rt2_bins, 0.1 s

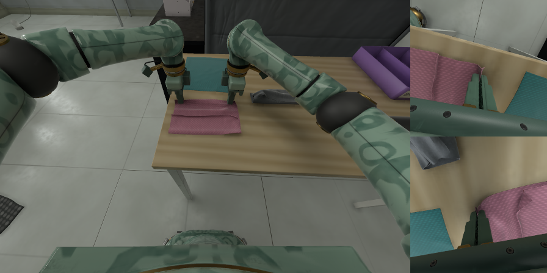R 631 -99 21, 2 2 -100, -100 3 -2, 2. L 637 94 21, 2 0 -100, 100 -2 2, 3. Base. Head 0 57. Camera 222 0 400, 54 0 -84, 0 -100 0

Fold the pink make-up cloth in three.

0 122 128 137 128 119 128 255 122 128 137 128 120 128 243 128 128 128 128 128
